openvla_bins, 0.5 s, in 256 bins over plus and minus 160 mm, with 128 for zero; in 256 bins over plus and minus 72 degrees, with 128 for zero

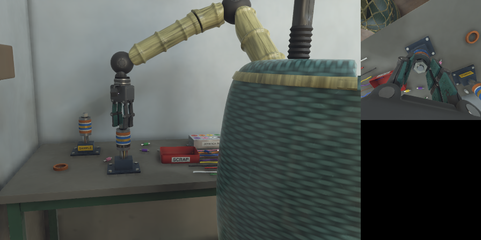R -228 9 1105, -3 98 19, -87 -12 48, 40. Base. Camera 433, 3 -98 -20

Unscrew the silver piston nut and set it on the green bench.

128 128 128 127 166 135 91 128 128 128
